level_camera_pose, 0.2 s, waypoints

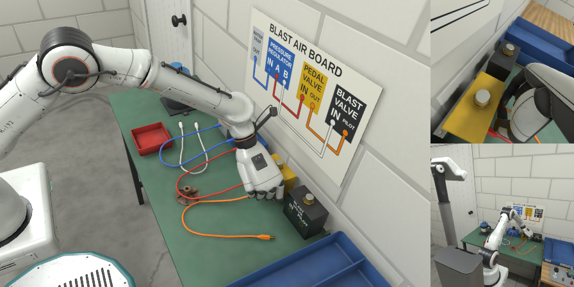R 170 757 617, 13 97 21, 44 13 -89, 0, tips 23 53 155, 26 78 157, 10 64 89, -15 61 80, -31 59 72. Base. Camera 796, 1 67 74, 100 -1 0
R543689404513597521544513411000t500500500i500500500m500500500r500500500l500500500 B500500500

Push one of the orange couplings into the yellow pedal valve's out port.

R544689406510596526544520412000t506530481i507470480l501500500
